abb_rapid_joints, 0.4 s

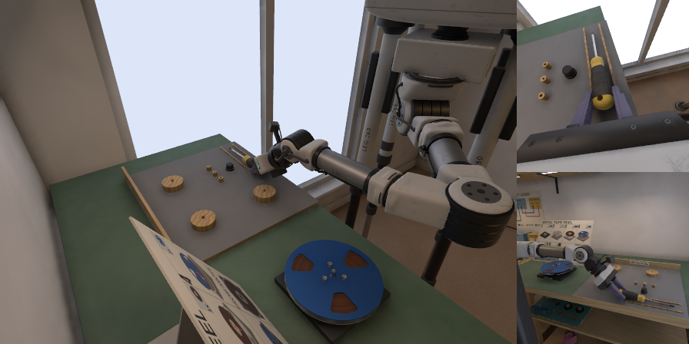R joints -32 87 95 135 89 41 9, 464 -354 26, -24 -70 -67, -95 32 0, 33. Torso joints 547. Camera 1074 124 520, -66 -52 -55, -61 79 -1
MoveAbsJ [-32.2,87.2,94.7,134.9,88.6,41.0,8.6], vmax, fine, tool0;
g_MoveTo 33.3;
Set_torso [547.4];

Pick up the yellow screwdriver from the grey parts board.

MoveAbsJ [-30.6,90.7,86.8,134.6,82.3,44.0,6.5], vmax, fine, tool0;
g_MoveTo 32.1;
